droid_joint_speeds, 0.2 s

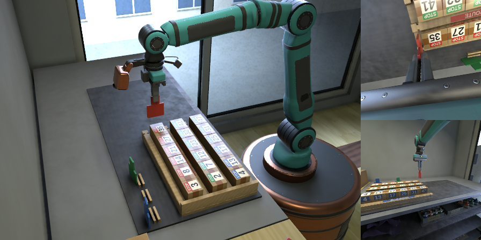R joints -18 9 88 0 83 -1, 713 212 197, 1 0 -100, -32 95 0, 4. Camera 677 1324 852, -4 -83 -56, -100 5 0

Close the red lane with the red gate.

[0.00, 0.00, 0.12, 0.00, -0.13, 0.00, 1.00]
